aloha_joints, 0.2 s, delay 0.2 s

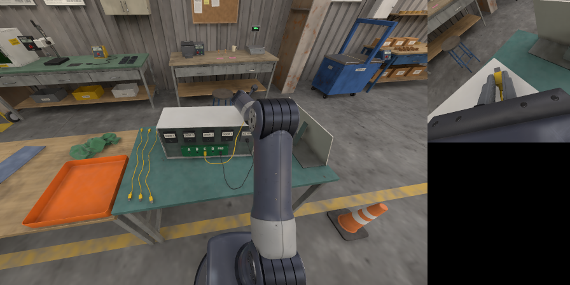R joints -3 47 59 129 -36 66, 781 -61 314, 71 -42 -57, -50 -86 0, 15. Torso joints 591. Base. Head 0 45. Camera 24 153 760, 71 0 -70, 0 -100 0
[-0.056, 0.814, 1.021, 2.247, -0.622, 1.146, 0.13, 0.591, 0.000, 0.000, 0.000, -0.001, 0.781]

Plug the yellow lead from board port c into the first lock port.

[-0.096, 0.570, 1.358, 2.163, -0.520, 1.220, 0.00, 0.591, 0.000, 0.000, 0.000, 0.001, 0.780]
